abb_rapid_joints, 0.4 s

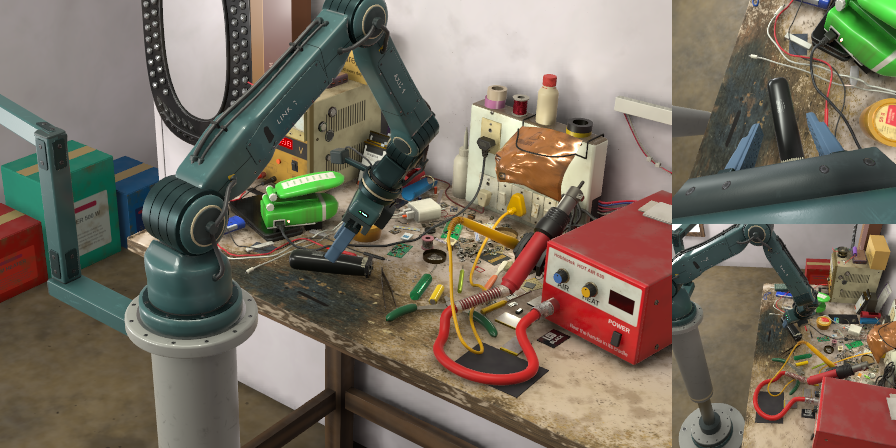R joints 5 53 100 -34 39 -103, 425 96 53, -23 46 -86, 89 45 0, 61. Camera -871 -970 940, 69 57 -45, 64 -77 1
MoveAbsJ [4.6,53.0,100.1,-34.1,38.7,-102.5], vmax, fine, tool0;
g_MoveTo 61.3;

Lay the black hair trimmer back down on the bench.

MoveAbsJ [-2.4,41.0,106.1,-17.1,37.6,-104.6], vmax, fine, tool0;
